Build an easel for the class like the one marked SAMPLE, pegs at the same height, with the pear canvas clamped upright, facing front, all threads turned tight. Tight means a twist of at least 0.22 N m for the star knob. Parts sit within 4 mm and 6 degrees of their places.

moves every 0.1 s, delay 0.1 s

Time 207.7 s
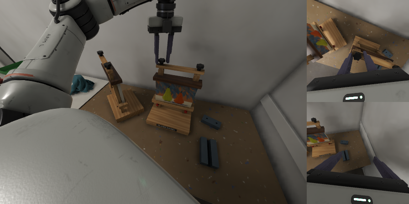C545 R572524249542577549576500435128e569473145 L507550375500600500596500528043e445504338 E541545

L500500500500442500500
L500500500500442500500
L500500500500442500500
L500500500500442499500e499494498
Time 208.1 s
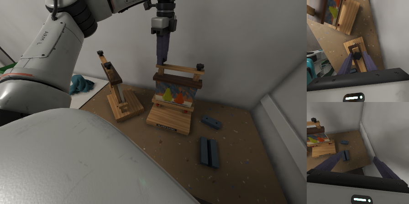C545 R572523249542577549576500435128e569473145 L507550375500600500540500592043e445502338 E541545

L500500500500442499500
L500500500500442500500
L500500500500442500500
L500500500500443500500
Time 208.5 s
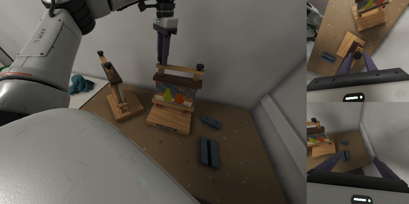C545 R572523249542576549576500435128e569473145 L507550375500600500455500589043e445500337 E541545

L500500500500443500500e501493497
L500500500500442500500
L500500500500442500500
L500500500500442500500
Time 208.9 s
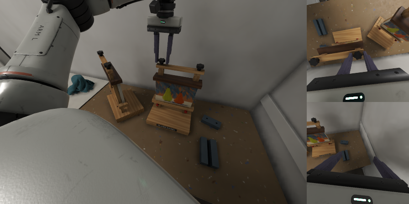C545 R572524249542576549576500435128e569473145 L507550376500600500403500523043e445498336 E541545

L500500500500442500500
L500500500500442500500e500493496
L500500500500442500500
L500499500500442500500
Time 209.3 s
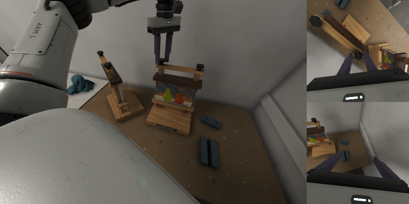C545 R572524249542576549576500435128e569473145 L507550375500600500420500440043e445496335 E541545

L500500500500447500483
L500500500500467500500
L500500500500488500500
hold
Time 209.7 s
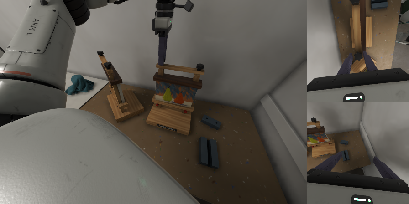C545 R572524249542576549576500435128e569473145 L507550375500600500479500402033e446494334 E541545

L500500500500504500500
L500500500500524500500
L500500500500546500495e500502501
L500500500500556500500
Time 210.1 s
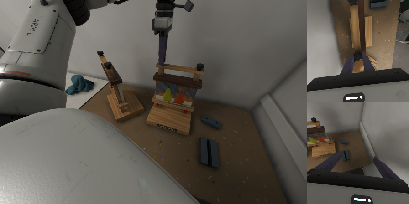C545 R572524249542576549576500435128e569473145 L507550375500600500466500406030e446494334 E541545

L500500500501558500500
L500500500501558500500
L500500501500558500500
L500500501500558500500
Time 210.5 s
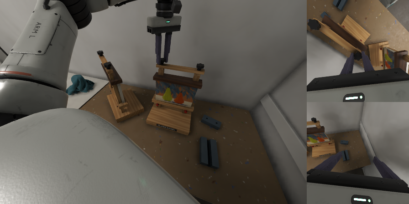C545 R572523249542576549576500435128e569473145 L507550375500600500407500464030e445496335 E541545

L500500500501558500500e498503501
L500500500501558500500
L501500501500558500500
L501500501500558500500
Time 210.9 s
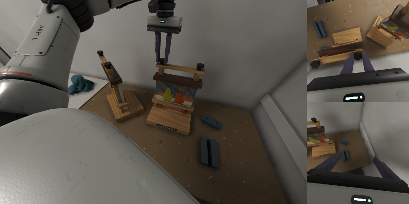C545 R572523249542576549576500435128e569473145 L507550375500600500412500548030e445498336 E541545

L501500500500558499500
L500500500500558499500e497502501
L500500500500559499500
L501500500500558499500
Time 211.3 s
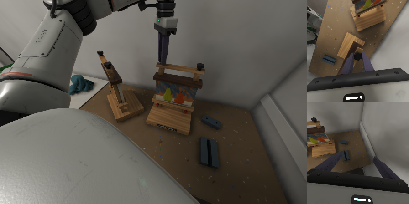C545 R572523249542576549576500435128e569473145 L507550375500600500481500598030e445500337 E541545

L501500500500558500500
L501500500500558500500
L500500500500558499500
L500500500500558499500e498502501
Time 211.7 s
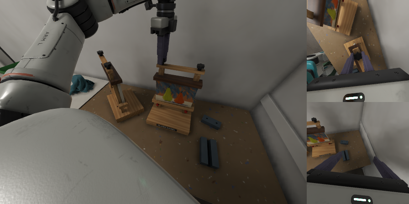C545 R572523249542576549576500435128e569473145 L507550375499600500563500578030e446503338 E541545

L501500500500558500500
L501500500500558500500
L501500500500558500500
L500500500500558499500
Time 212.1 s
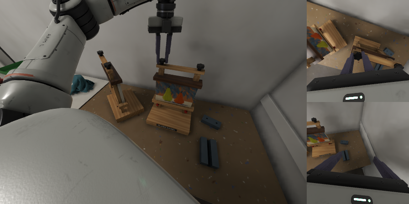C545 R572523249542576549576500435128e569473145 L507550375499600500600501501030e446504339 E541545

L500500500500554499500e497501500
L500500500500534500500
L501500500500512500500
hold
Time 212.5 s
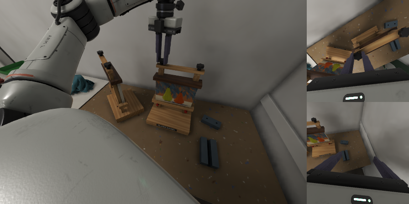C545 R572523249542576549576500435128e569473145 L507550376500600500576500435030e446505339 E541545

hold
L500500500500500499513
hold
hold
hold
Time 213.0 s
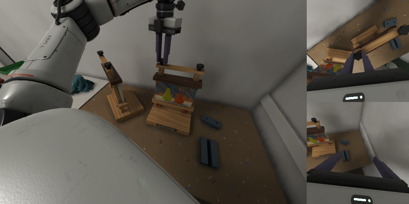C545 R572523249542576549576500435128e569473145 L507550376500600500575500434031e445505339 E541545

L500500500500500500500
hold
L500500500500487500500
L500500500500464500500
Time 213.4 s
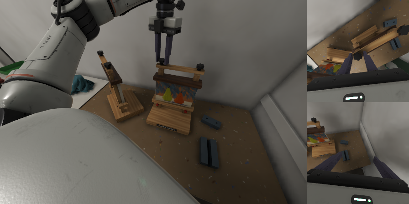C545 R572523249542576549576500435128e569473145 L507550376500600500576500435043e445505339 E541545

L500500500500448500500
L500500500500443500500
L500500500500442500500e499495498
L500500500500442500500
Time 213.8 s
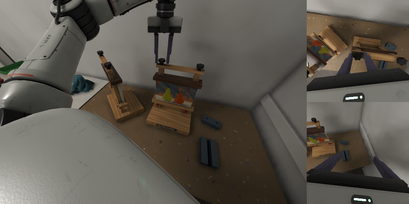C545 R572523249542576549576500435128e569473145 L507550376500600500600500506043e445504339 E541545

L500500500500442499500
L500500500500442499500
L499500500500442500500e500495498
L500500500500442500500
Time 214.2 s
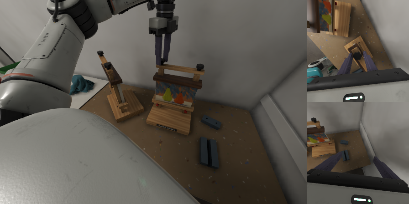C545 R572524249542576549576500435128e569473145 L507550375500600500559500581043e445503338 E541545

L501500500500442500500
L500500500500443499500
L500500500500443500500e499494497
L499500500500442500500
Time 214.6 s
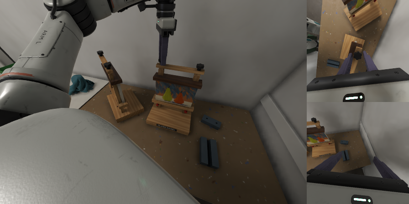C545 R572523249542577549576500435128e569473145 L507550375500600500477500597043e445501337 E541545

L500499500500442500500
L500500500500442500500
L501500500500442500500
L501500500501442500500e500494497
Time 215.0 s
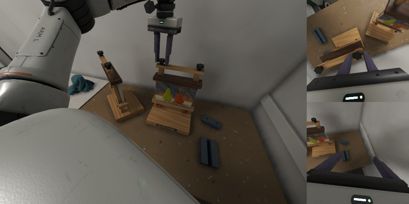C545 R572524249542576549576500435128e569473145 L507550376500600500410500544043e445499336 E541545

L500500500501442500500
L500500499500443500500
L500500500500443499500e500493496
L499500501500442500500
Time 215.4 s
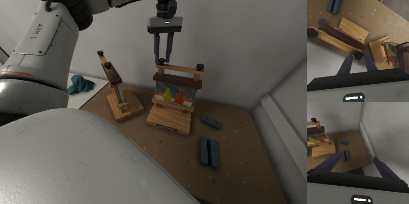C545 R572524249542576549576500435128e569473145 L507550375500600500408500460043e445497335 E541545

L499499500500442500500
L500500500500442500500
L500500500500455500483
L501500500500478500500
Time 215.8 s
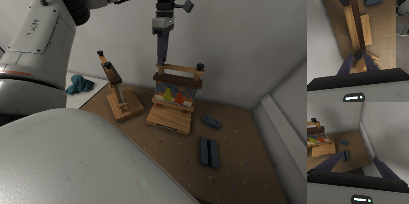C545 R572523249542576549576500435128e569473145 L507550376500600501470500405043e446494334 E541545

hold
hold
hold
hold
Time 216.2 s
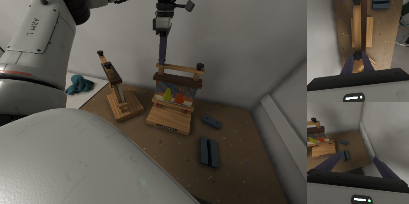C545 R572523249542576549576500435128e569473145 L507550376500600500480500402030e446493334 E541545

L499500500500513500500
L499500500500536500495
L499500500500552500500e498503502
L500500500500557500500
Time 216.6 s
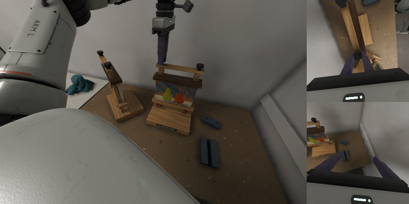C545 R572523249542576549576500435128e569473145 L507550375500600500447500415030e446494334 E541545

L500500500500558500500
L500500501500558500500
L500500501500558500500
L500500500500558500500
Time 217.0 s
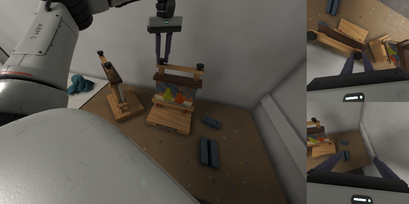C545 R572523249542576549576500435128e569473145 L507550375500600500401500486030e445497335 E541545

L500500500501558500500e499502501
L500500500501558500500
L501500500500558500500
L501500500500558500500
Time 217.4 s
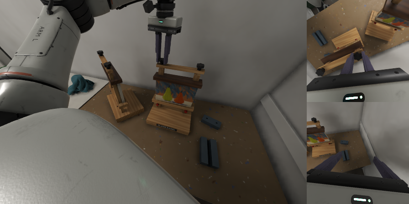C545 R572523249542576549576500435128e569473145 L507550375500600500425500567030e445499336 E541545

L501500500500558500500
L500500500500558500500e499502501
L500500500500558500500
L500500500500558500500
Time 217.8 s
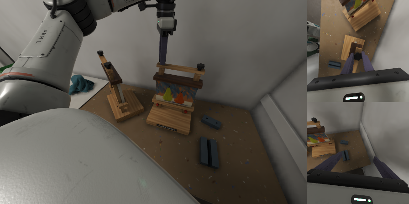C545 R572523249542576549576500435128e569473145 L507550375500600500503500600030e445501337 E541545

L500500500500558499500
L501500500500558499500
L501500500500558500500e499502500
L501500500500558500500
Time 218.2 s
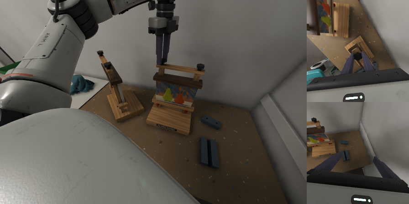C545 R572523249542576549576500435128e569473145 L507550375500600500579500562030e445503338 E541545

L501500500500558499500
L500500500500558499500
L500500500500558499500
L501500500500558500500e499501500
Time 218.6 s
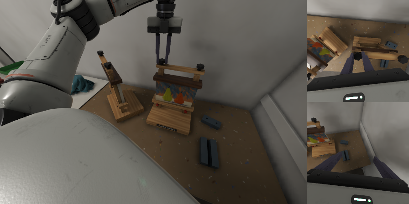C545 R572524249542576549576500435128e569473145 L507550375500600500598500480030e446504339 E541545

L501500500500545500500
L500500500500521499500
L500500500500505499500
hold
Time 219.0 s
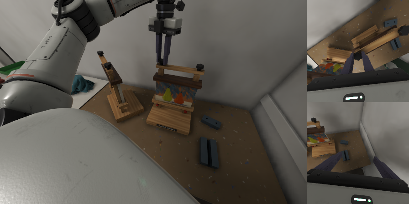C545 R572524249542576549576500435128e569473145 L507550375500600500575500434030e445505339 E541545

hold
L500500500500500499513
hold
hold
hold
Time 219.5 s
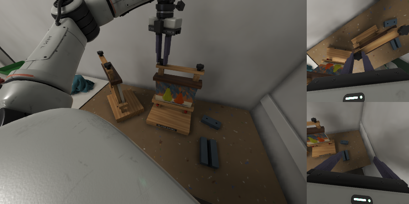C545 R572524249542576549576500435128e569473145 L507550375500600500575500434036e445505339 E541545

L500500500500500500500
hold
L500500500500487500500
L500500500500464500500
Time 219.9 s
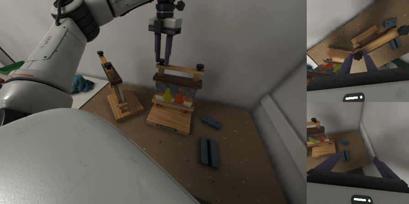C545 R572524249542576549576500435128e569473145 L507550375500600500577500436043e445505339 E541545

L500500500500448500500
L500500500500443500500
L500500500500442499500e499495498
L500500500500442499500
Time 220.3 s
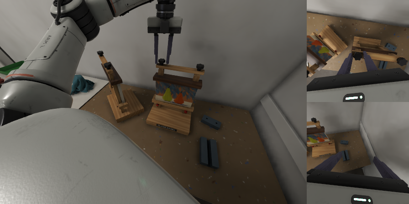C545 R572524249542576549576500435128e569473145 L507550375500600500600500507043e445505339 E541545

L500500500500442500500
L501500500500442500500
L500500500500442500500
L500500500500442500500e499493497
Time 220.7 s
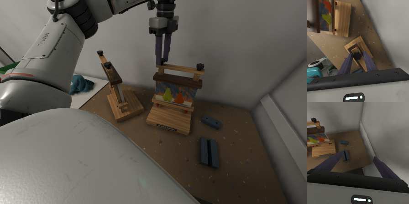C545 R572523249542577549576500435128e569473145 L507550375500600500559500581043e445503338 E541545

L500500500500442499500
L500500500500442499500
L499500500500442500500
L500500501500443500500
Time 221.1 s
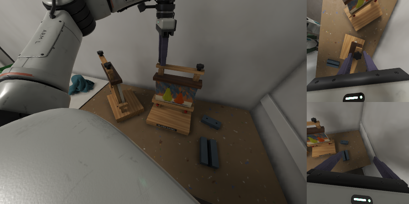C545 R572524249542576549576500435128e569473145 L507550375500600500476500597043e445501337 E541545

L500500500500443500500
L500500500500442500500e500493497
L500500500500442500500
L501500500500442500500
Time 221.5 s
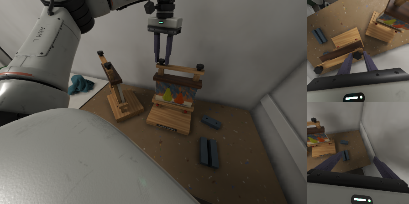C545 R572524249542576549576500435128e569473145 L507550376500600500410500544043e445499336 E541545

L501500500500442500500
L500500500500442500500
L500500500500442500500e500493496
L500500500500443500500
